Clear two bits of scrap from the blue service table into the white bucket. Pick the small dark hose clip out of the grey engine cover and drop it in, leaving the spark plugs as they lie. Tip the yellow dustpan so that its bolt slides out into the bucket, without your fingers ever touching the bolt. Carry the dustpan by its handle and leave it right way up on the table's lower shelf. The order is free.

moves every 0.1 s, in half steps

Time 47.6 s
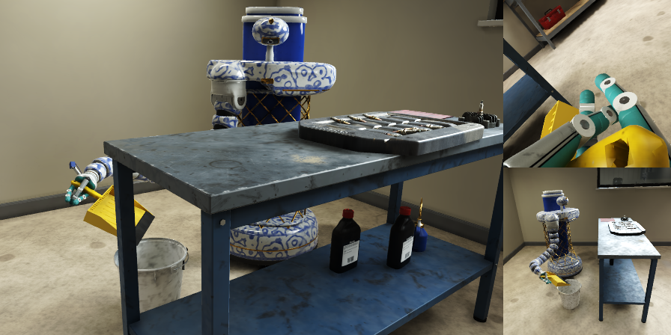C515 R343631612498516401447584515030t500535628i513512655m487508656e383640732

R508498494500498496500m498497499
R525504483500496494500m498497499
R547512468500494489500m497497499
R572522453501490487500m497497499
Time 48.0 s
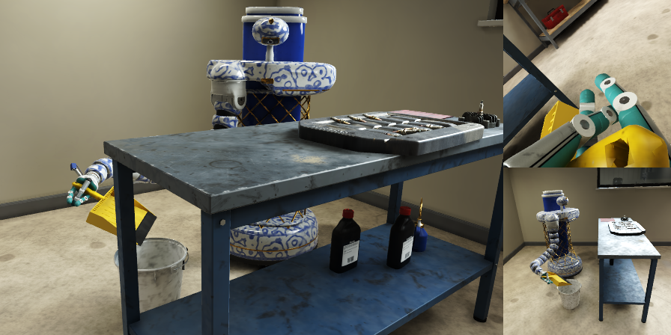C515 R346633609500516401449585513029t500535628i513512655m487508655e384641730

R590528441501488482500m496497498
R600532433501486480500m495497499
R605534429500486478500m494498499
R607534428500486478500m494500499
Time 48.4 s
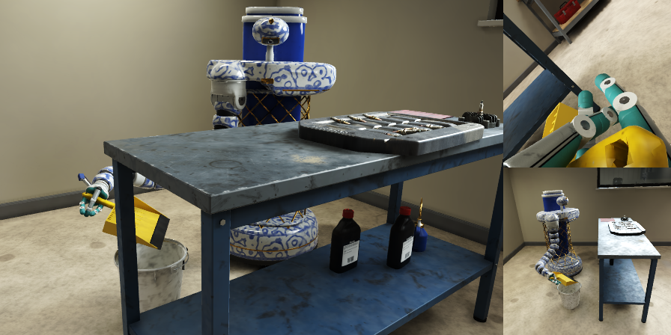C515 R363638598510515402457590509031t500536627i513512655m484506654e389646722

R607534430500484478500m493501500
R607534430500484478500m498499500
R605536429500484478500m500499500e542526435
R607536428502486478500m502499500
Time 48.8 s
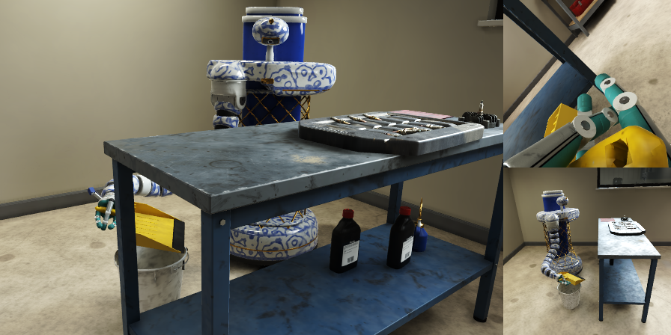C515 R382645585521511403468595504034t500537627i513512655m481508654e397653711

R605536429502486480500
R605532430502486480500m502499500
R610530431501488482500
R613526434501488482500m502499501
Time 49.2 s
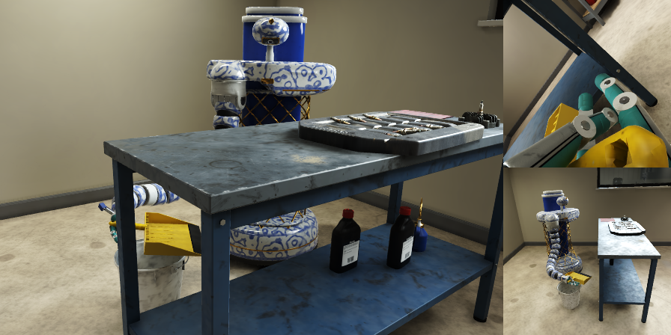C515 R401651572530508405479598502033t500537627i513512655m482508654e406657699

R614524436500490485500m502499501
R616522439501492487500m503498500
R617518443502494490500m502498499
R620516446503494492500m503497499
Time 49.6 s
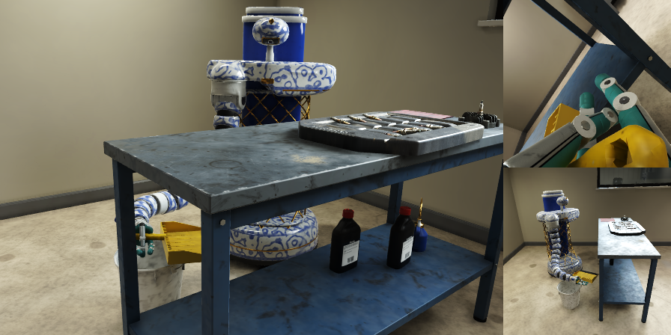C515 R422656561536505407486599500033t500537627i513512655m483509655e418662689

R619512448m503497499
R623510451m500498500
R628508454503498497500m501498500
R626508454m501497500
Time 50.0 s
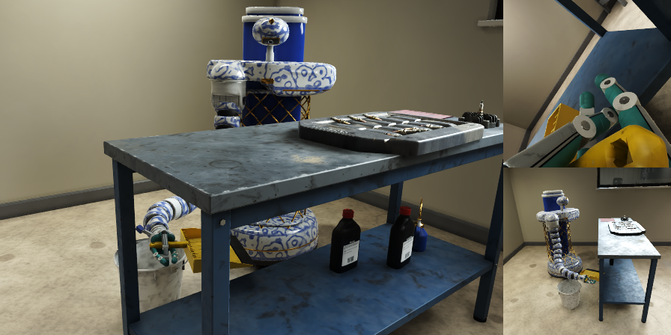C515 R444659552538505408488599500033t500537627i513512655m484509655e431664681

R624508453m503496499
R626508454501498497500m503496499e574498459
R626508454m503496499
R626506454
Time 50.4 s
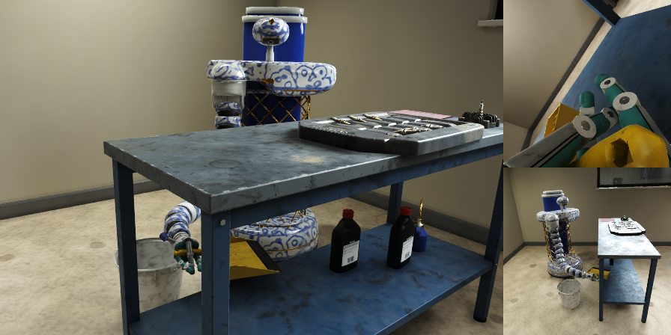C515 R466661543539505408488599500032t500537627i513512655m485509655e445664674

R626506454503498497500m502496500
R626508454
R624510453
R626512454m502496499
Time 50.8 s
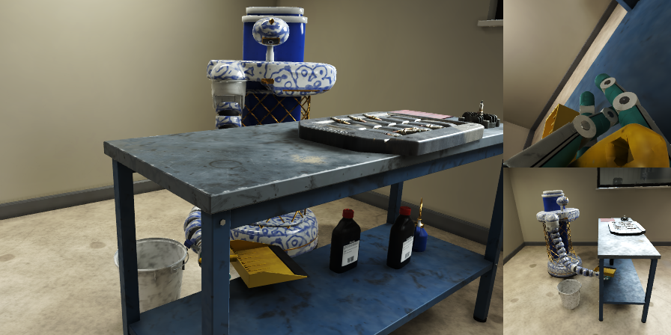C515 R488662535541504409489599500033t500537627i513512655m484510656e460663666

R621508457504500498500m502495499
R613506460504498498500m503494499
R594508465m503494499
R574508474m500495499
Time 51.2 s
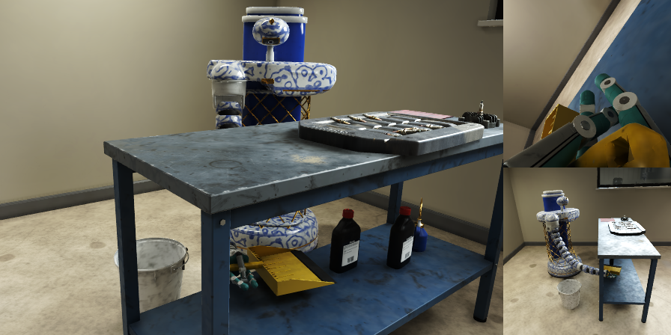C515 R508664528541505409490599500031t500537627i513512655m486509656e475660658

R549502482m501495499
R524500490m500495499
Rm499495499
Rm498495499
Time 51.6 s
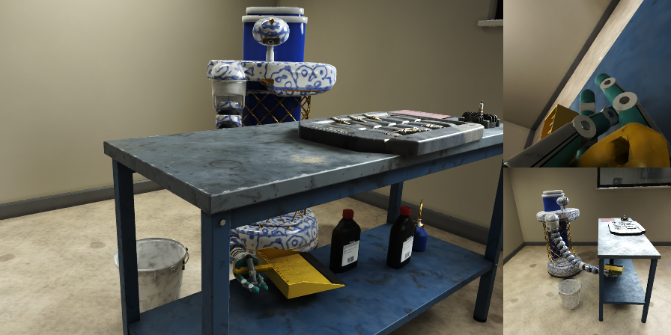C515 R514665525541505409489599500030t500537627i513512655m487508655e479659656

R502498499
Rm497496499
R500504500m497496499
R497514499m496496499
R497524499502502499500m496497498
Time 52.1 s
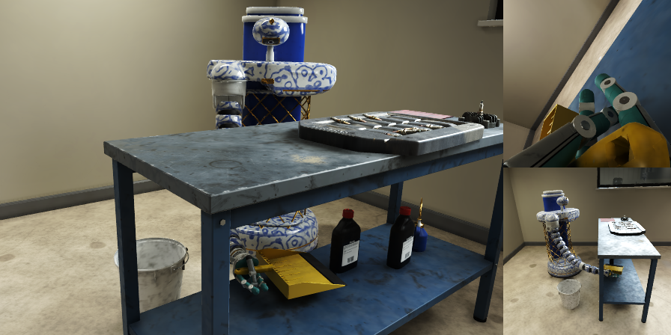C515 R514666525541505409489599501030t500537627i513512655m487507655e479659656

R497530499502504499500m494498499
R496530500m494499499
R498530501502504499500m493500499
R497530499m492502500
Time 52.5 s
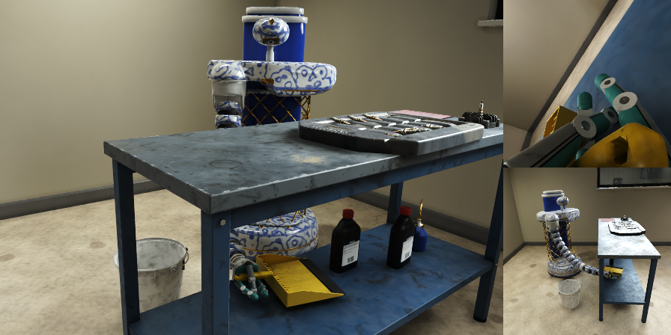C515 R513670525540505408489599501032t500537626i513512655m483507654e480660656

R500532500m498500500
R500526500502502499500
R497516499m502499500
Rm503499500
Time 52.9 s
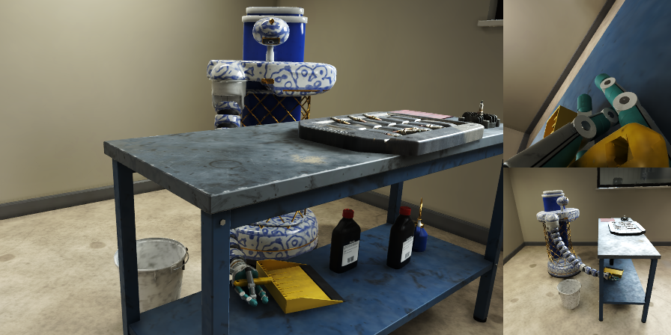C515 R513676525538505408489599501035t500537626i513512655m480508654e480661656

Rm503499501
Rm503499501
Rm503499500
Rt500493507i502501501m500501500
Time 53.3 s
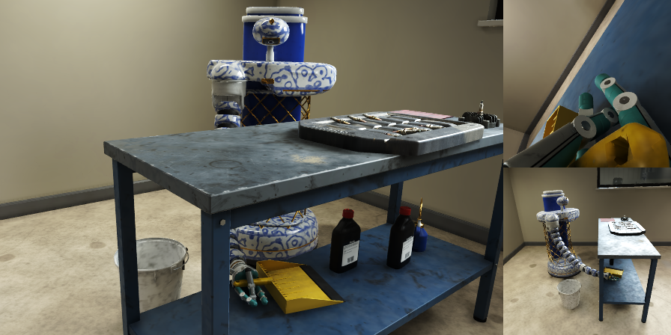C515 R513676525538505408489599501034t500537626i513512655m482509656e480661656

Rt500470521i516508502m487508501
Rt500440528i536518499m467520499
Rt500415519i544522495m457526494
Rt500417501i541520491m460524491
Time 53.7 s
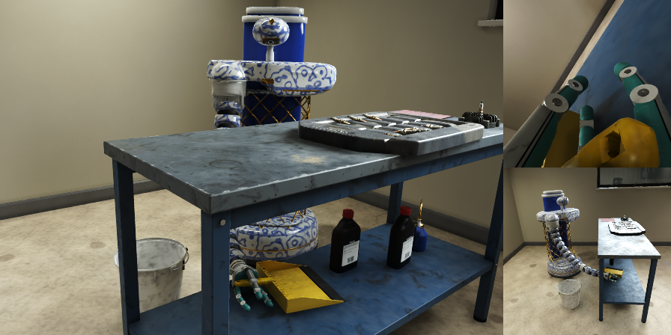C515 R513676525538505408489599501067t500477656i543527656m455526655e480661656

R500498500503500501500i528514491m474515491
Rt500470491m485508494
Rm491506495
R503500501m492506495
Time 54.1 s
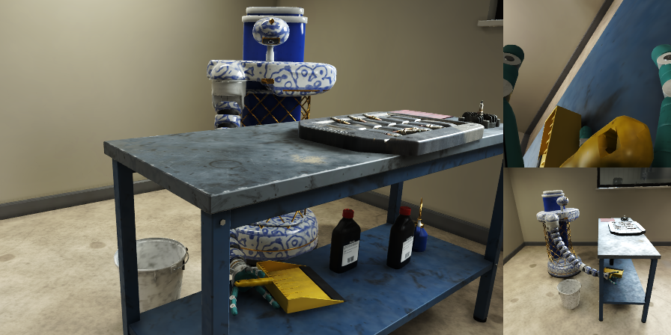C515 R513676525538506408489599502142t500419648i570540647m431537648e480661655

R498500510500500500500m493507495
R490498528m493508496
R478498552
R470496573m496508497
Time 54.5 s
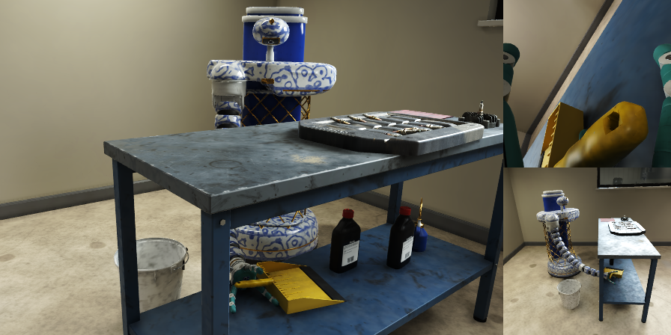C515 R511676529538506408490599502142t500418647i570541647m427538646e480664660

R462494587m497509497
R462496596e447546591
R459490595
R456482592500498504500m498507498
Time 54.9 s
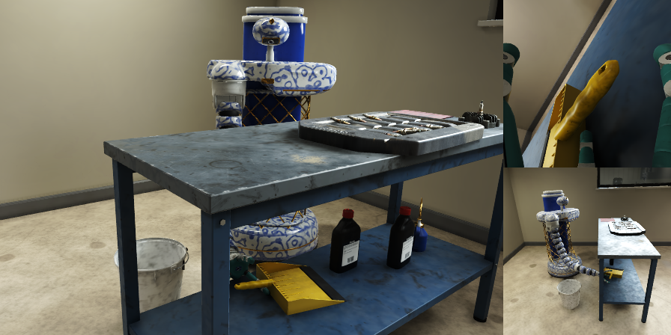C515 R504675544537506408490599503142t500418647i570541647m427542645e472672676

R451468590503494507500m499506499
R438452586506492510500e405488568
R426442583511490515500m502498502
R407442579514488518500m503494503
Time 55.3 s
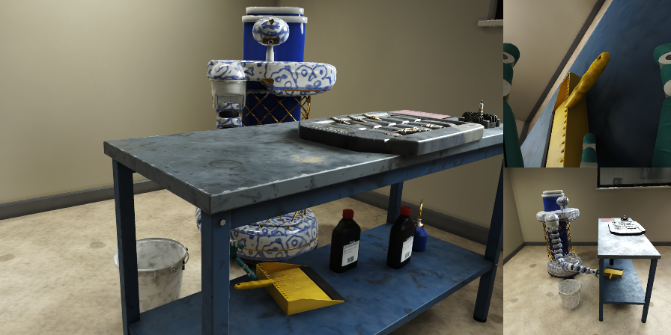C515 R494668560540512409484599506142t500418647i571541647m426547645e455671688

R399452576517486521500m503494502
R392462573518484523500
R387468568519482525500e383438531
R382472566521480526500
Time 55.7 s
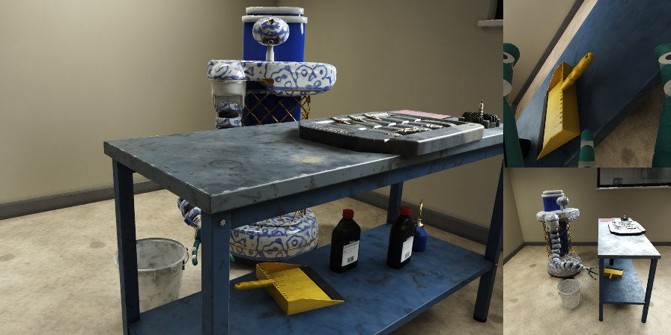C515 R476661572544527415470594515142t500418647i571541647m429541647e436662696

R382474566521480526500
R382474566521482526500
R382476566522482528500
R382474566524482527500e408428512
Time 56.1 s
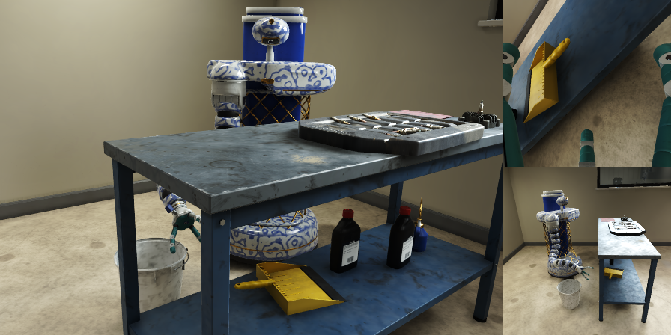C515 R456658584547545424454586522142t500418647i571541647m429541647e418651700

R382474566524482527500e411424509
R383476568523482525500e415426509
R382476566524482527500
R382474566524482527500
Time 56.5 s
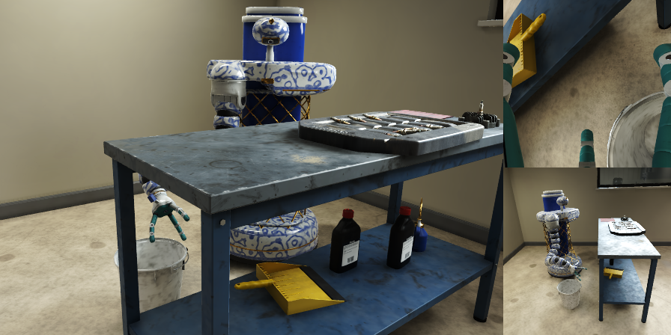C515 R435655596546561436439574528142t500418647i571541647m429541647e404638702

R388476564523482525500e434420502
R394474559521484524500
R410476550517486521500
R432484541515490515500
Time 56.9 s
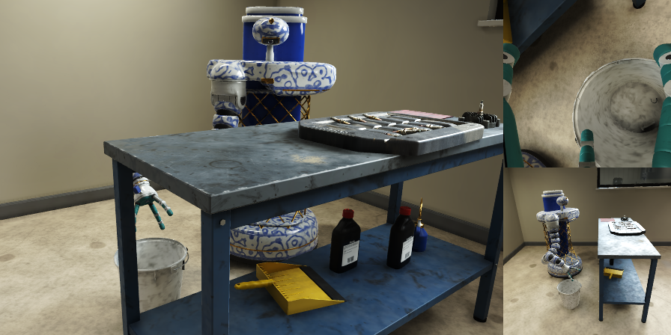C515 R417652607542575448427562529142t500418647i571541647m429541647e393626703

R455488527511494511500
R477492514
R492496506502498504500
hold
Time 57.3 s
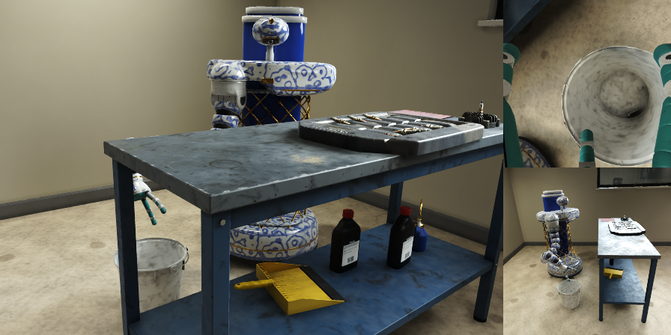C515 R411651610540579453423557530142t500418647i571541647m429541647e391622703

hold
hold
hold
hold
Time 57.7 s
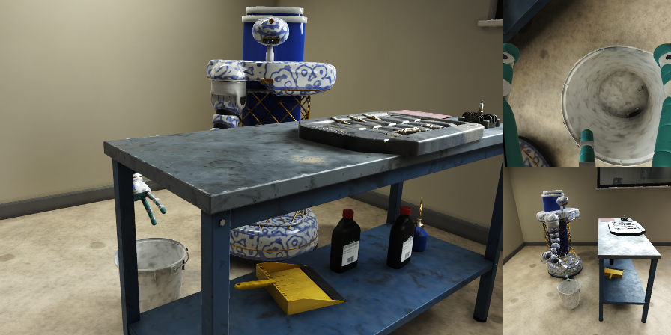C515 R411651610540579453423557530142t500418647i571541647m429541647e391622703

hold
hold
hold
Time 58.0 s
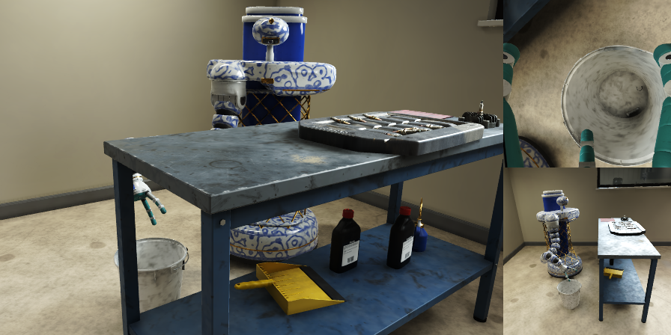C515 R411651610540579453423557530142t500418647i571541647m429541647e391622703

hold
hold
hold
hold
hold
hold
hold
hold
hold
hold
hold
R502496499
hold
hold
R501498502
done
